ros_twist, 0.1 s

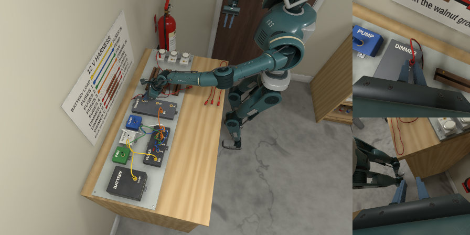R 305 -277 146, 4 62 -79, 100 -9 -1, 26. L 706 404 74, 57 10 -82, 18 -98 1, 13. Base. Camera 378 1076 1019, 11 -52 -85, -98 -22 1

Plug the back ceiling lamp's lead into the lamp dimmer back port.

right_twist: {linear: {x: 0.000, y: 0.000, z: 0.000}, angular: {x: 0.00, y: 0.00, z: 0.00}}
right_gripper: {position: 0.026}
left_twist: {linear: {x: 0.001, y: -0.002, z: -0.017}, angular: {x: 0.00, y: 0.00, z: 0.00}}
left_gripper: {position: 0.000}
cmd_vel: {linear: {x: 0.000, y: 0.000}, angular: {z: 0.00}}
